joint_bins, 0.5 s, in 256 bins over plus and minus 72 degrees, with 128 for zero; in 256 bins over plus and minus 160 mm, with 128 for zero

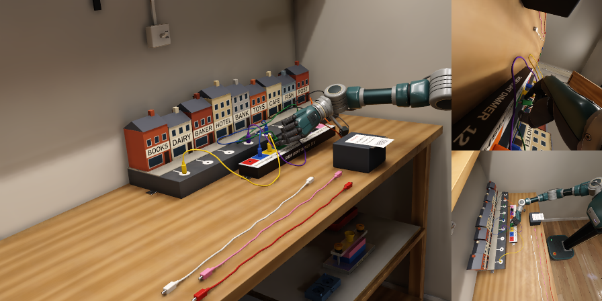R joints 47 31 -45 58 116 -53 -153, 710 -101 56, 81 38 -45, -43 90 -2, 16, tips 15 25 124, 15 69 126, 6 43 72, -10 40 63, -21 38 57. Torso joints 693. Base. Camera -160 1148 550, 62 -71 -32, -77 -64 -8

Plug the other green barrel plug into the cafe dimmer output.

133 128 123 127 124 126 139 24 128 130 128 129 126 128 128 128 130 128 128 130 128 128 130 128 128 128 128
